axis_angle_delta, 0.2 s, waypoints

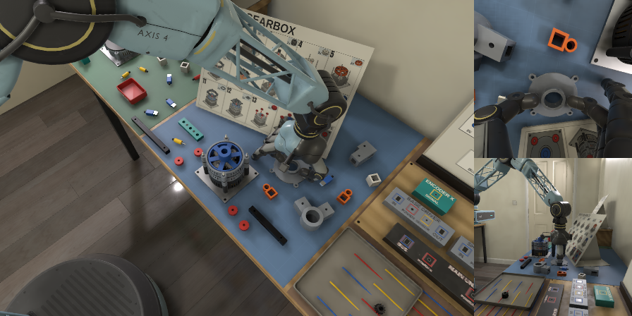R 745 -393 12, -1 6 -100, 1 100 6, 46, tips 0 -35 158, 30 97 175, 0 34 161, -30 97 175. Camera 331 -525 746, 41 31 -86, 58 -82 -2

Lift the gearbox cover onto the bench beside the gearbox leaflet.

position: 0.0 0.0 0.0; rotation: -0.99 0.14 -0.10 0.3; gripper: 4.9; thumb: 0.0 -0.2 0.0; index: 0.0 -0.3 0.1; middle: 0.0 0.1 0.0; ring: 0.0 -0.3 0.1
